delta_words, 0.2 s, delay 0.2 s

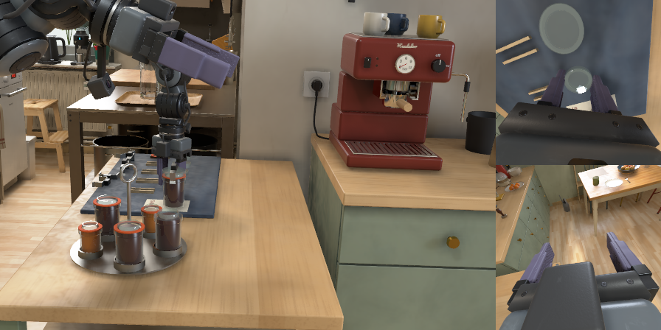R -28 74 669, 93 36 -8, -8 -1 -100, 94. L -183 462 1415, 0 100 -1, 87 0 -49, 44. Base. Camera 1302, 1 28 96, 100 -4 0

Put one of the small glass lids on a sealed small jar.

R right 0 L left 6 up 80 near 19 close 5 B500500500
